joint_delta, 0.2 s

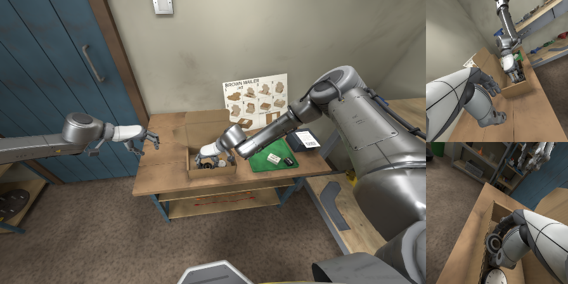R joints 84 44 -124 100 27 -2 57, 585 -62 29, -1 1 -100, 29 96 0, 44, tips 14 20 134, 27 81 135, 7 81 135, -11 46 60. L joints 71 70 -97 97 -23 25 94, 606 178 176, 8 -25 -97, -30 92 -26, 46, tips 14 -20 134, 26 -82 135, 7 -82 135, -11 -43 72. Torso joints 668. Base. Head -9 46. Camera 136 -13 668, 68 -12 -72, -16 -99 0

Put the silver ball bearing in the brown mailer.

R485499508493495496496485t500504500i499498500m500498500r500499501 L500500500500500500500501t500500500i500500500m500500500r500500500 B500500500
